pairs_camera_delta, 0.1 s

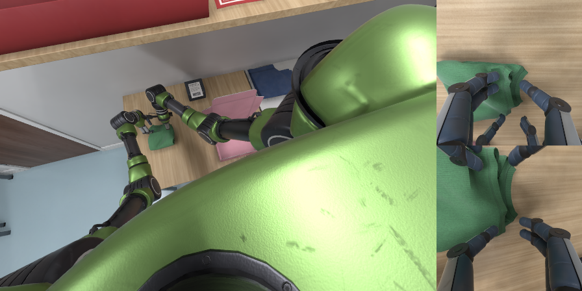R -319 -147 908, -19 14 97, -25 -96 9, 34, tips 0 -27 145, 12 25 147, -12 25 146. L -421 -113 900, 11 28 95, -17 -94 30, 34, tips 0 26 146, 12 -25 146, -12 -25 146. Base. Camera 1670, 0 -31 -95

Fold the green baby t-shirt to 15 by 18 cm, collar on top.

R: position x=+2 y=+0 z=-12 rotation rx=+1.0 ry=-0.4 rz=+0.2 grip=-1 thumb thumb_x=+0 thumb_y=+0 thumb_z=+0 index index_x=+0 index_y=+0 index_z=+0 middle middle_x=+0 middle_y=+0 middle_z=+0 | L: position x=+1 y=+0 z=-12 grip=+1 thumb thumb_x=+0 thumb_y=+0 thumb_z=+0 index index_x=+0 index_y=+0 index_z=+0 middle middle_x=+0 middle_y=+0 middle_z=+0
